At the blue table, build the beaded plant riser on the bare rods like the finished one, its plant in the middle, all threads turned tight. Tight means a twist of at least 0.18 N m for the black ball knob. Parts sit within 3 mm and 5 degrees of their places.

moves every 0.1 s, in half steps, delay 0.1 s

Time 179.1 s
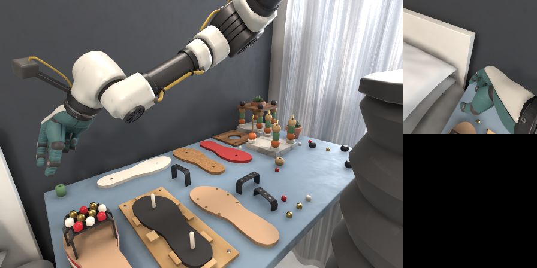C520 R419549346471589465425502567035t515512625i515581626m506544574r490540566l479539559e522485381

R491506511500506500500
R481518529500514503500
R468534548500524503500
R457546563498530504500
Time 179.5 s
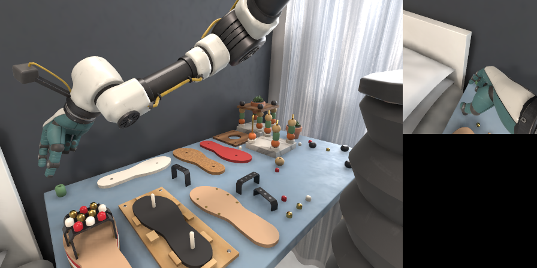C520 R416552350468589467430501571035t515512625i515581626m506544574r490540566l479539559e522490379

R450552571498536504500
R448554575499538506500
R452552567501534504500
R462548557501528504500
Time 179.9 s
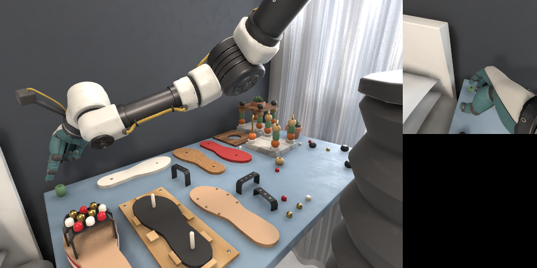C520 R405563366458587474449501586035t515512625i515581626m506544574r490540566l479539559e519505365

R476540535502520503500
R490534517
R498518504501504502500
R501504502
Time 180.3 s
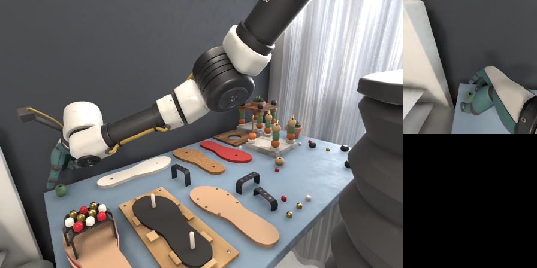C520 R400571372455587480459500591035t515512625i515581626m506544574r490540566l479539559e511511352

hold
hold
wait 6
R504508505t500505500i500495500
R504522512
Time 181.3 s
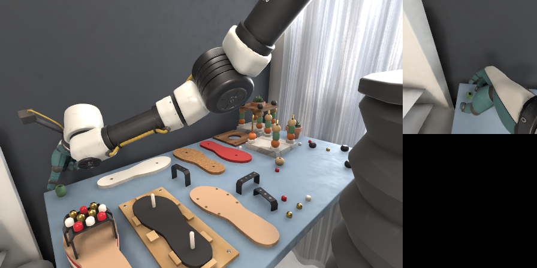C520 R400572372454587480460500592035t515512625i515581626m506544574r490540566l479539559e511511351

R505532514i500495500
R503530510t500504500i500494500
R504528505t500504500i500494500
R502522499t500504500i500493500
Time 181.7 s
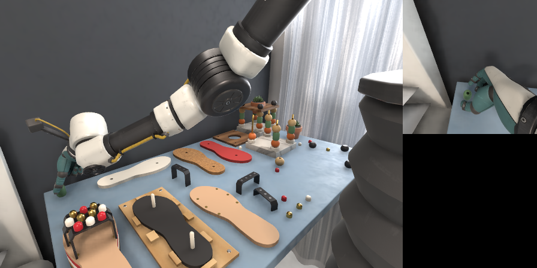C520 R400579375454587480460500591027t515517625i515575626m506544574r490540566l479539559e508511347

R503512498t500505500i500493500
Rt500505500i500493500
Rt500505500i500493500
Rt500505500i500493500
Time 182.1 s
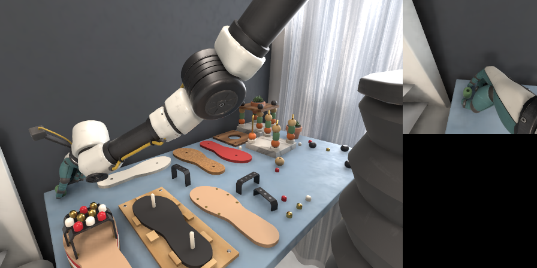C520 R400582375454587480460500591018t515522625i515567626m506544574r490540566l479539559e506512344

Rt500505500i501493500
Rt500506500i501492500
Rt500504499i501495498
Rt500508498i501491497m500500498r500500499l500500499
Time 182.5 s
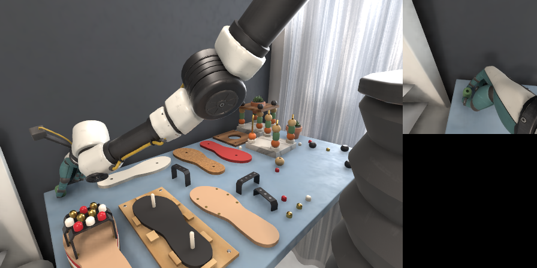C520 R400582375454587480460500592011t515526625i516561627m506544574r490540566l479539559e506512344

Rt501512496i502489495m500500497r500500497l501500497
Rt501512497
Rt501513497i501488496m500500497r500500497
Rm500500497r499500497l501500497
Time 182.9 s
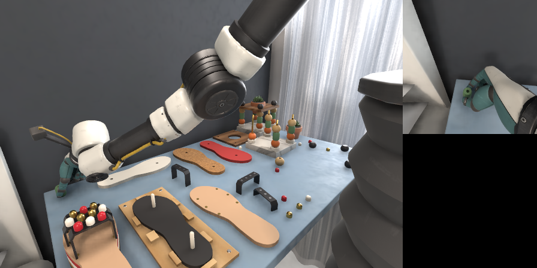C520 R400582376454587480460500592010t515527624i516560626m506544572r491540563l479539557e506512344

Rm500500497
R502494496m500500497r500500497
Rm500500497r500501497l500500498
R503494498
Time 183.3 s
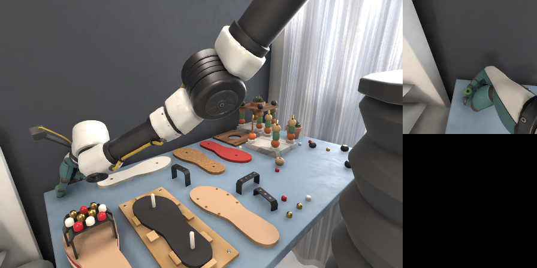C520 R400582375454587480460500592010t515527624i515560626m506544568r490540560l479539554e506512344

Rt502512497i502488496m500500497r500501498l500501498
hold
hold
R503476498m500501498r499501499l500501499
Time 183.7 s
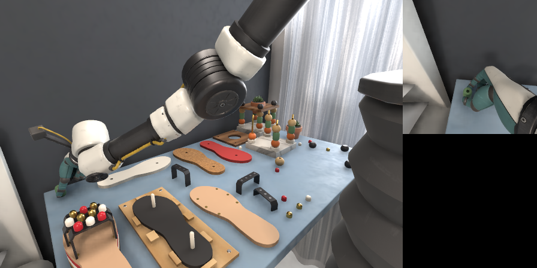C520 R400582375454587480460500592010t515527624i516560626m506544565r490541557l479540552e506512344

R504456495
R513444481500496500500
R524444465500494500500m500500499r500501499l500501499
R538446440500490500500
